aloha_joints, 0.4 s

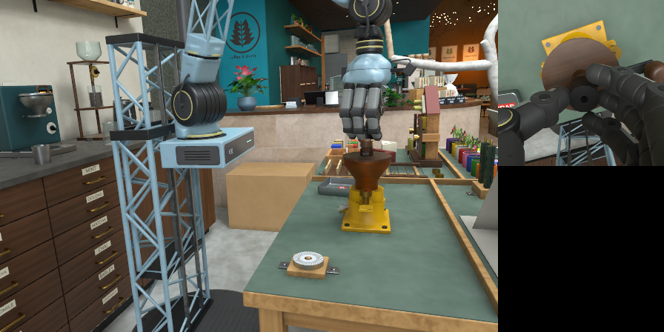R joints 25 15 7 116 -6 50 98, 568 -189 226, -2 -4 -100, -39 -92 5, 27, tips 0 -23 175, 30 13 175, 0 27 178, -30 12 175. Torso joints 480. Camera 544 -1110 349, -28 94 -21, 96 27 -6
[0.444, 0.255, 0.125, 2.032, -0.101, 0.865, 1.710, 0.18, 0.000, -0.023, 0.175, 0.030, 0.013, 0.175, 0.000, 0.027, 0.178, -0.030, 0.012, 0.175, 0.480]

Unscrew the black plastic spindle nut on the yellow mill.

[0.576, 0.242, 0.266, 2.056, -0.135, 0.829, 1.055, 0.08, 0.000, -0.009, 0.170, 0.030, 0.013, 0.175, 0.000, 0.011, 0.174, -0.030, 0.012, 0.175, 0.480]
